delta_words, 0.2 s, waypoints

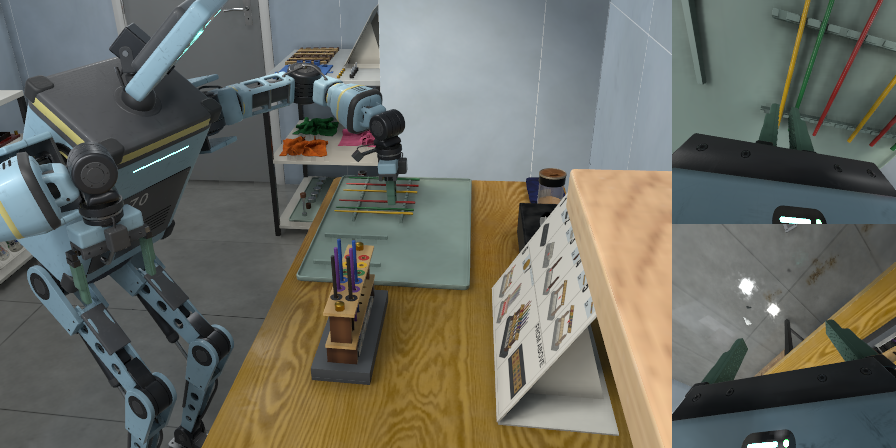R -401 571 965, 0 100 0, 71 0 70, 110. L 115 743 1632, 5 100 -2, 20 1 98, 15. Base. Camera 804, -2 45 90, 100 5 0

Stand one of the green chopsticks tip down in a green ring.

R right 0 L right 6 down 10 away 19 tipaway 1 tipleft 3
